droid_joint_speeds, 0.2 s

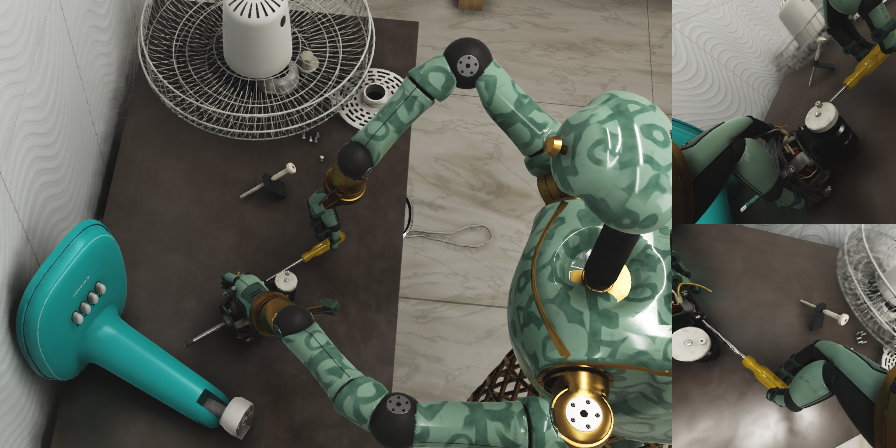R joints 127 33 33 101 109 48 -77, 420 -165 51, -20 47 -86, 59 -64 -49, 10, tips 13 27 105, 18 50 105, 3 50 105. L joints 92 10 73 62 92 29 -172, 532 -37 48, 14 -10 -99, -68 72 -17, 71, tips 3 1 103, 19 -84 106, 4 -81 105. Torso joints 568. Camera 373 714 1615, 2 -50 -86, -100 -9 3

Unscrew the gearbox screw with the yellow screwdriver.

[-0.67, 0.43, 0.59, -0.96, 1.11, 0.58, -1.42, 0.99, 0.000, 0.000, 0.000, 0.000, 0.000, 0.000, 0.000, 0.000, 0.000, 0.00, 0.00, 0.00, 0.00, 0.00, 0.00, 0.00, 0.31, 0.000, 0.000, 0.000, 0.000, 0.000, 0.000, 0.000, 0.000, 0.000, 0.000]
